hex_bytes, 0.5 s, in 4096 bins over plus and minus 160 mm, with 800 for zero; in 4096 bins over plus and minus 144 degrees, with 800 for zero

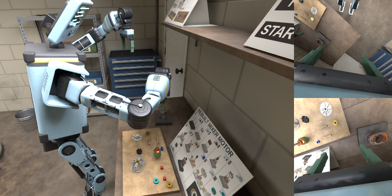R 74 516 827, 0 100 0, -1 0 100, 95. L -132 231 1107, 0 100 0, -54 0 84, 110. Base. Camera 1547, -1 48 88, 100 2 0

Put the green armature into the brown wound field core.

94F0FB7B47FD7FA80023D800800800800800800000800800800
